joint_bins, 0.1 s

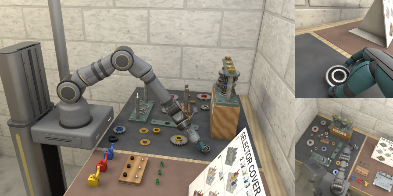R joints -11 52 0 91 87 -33 -3, 636 23 836, 54 17 -82, 31 -95 0, 30, tips 13 9 105, 13 67 105, 5 36 58. Torso joints 556. Base. Camera 580 -900 1478, -19 89 -41, 98 20 0

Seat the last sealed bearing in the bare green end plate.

128 128 128 128 128 128 128 49 128 128 128 128 128 128 128 128 128 128 128 128 128
